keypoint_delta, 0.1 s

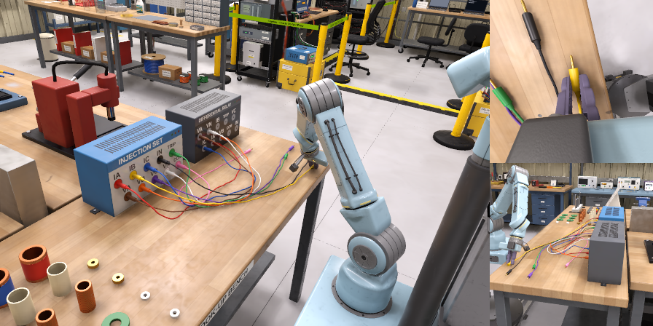R 310 701 1244, 30 86 40, 80 0 -59, 11. Camera 1596, 3 50 87, 100 -6 0

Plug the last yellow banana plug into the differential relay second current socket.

R490472501502500497485500513
